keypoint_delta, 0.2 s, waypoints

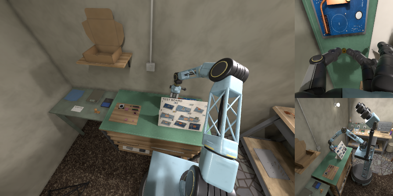R 294 820 754, -2 100 -3, -30 -3 -95, 12, tips 0 -18 176, 30 105 171, 0 17 178, -30 105 171. Base. Head 15 48. Camera 1741, 0 74 67, 100 0 0

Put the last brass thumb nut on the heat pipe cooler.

R559503498495501490506501511t500503499i500501500m500495498r500500500 B500500501
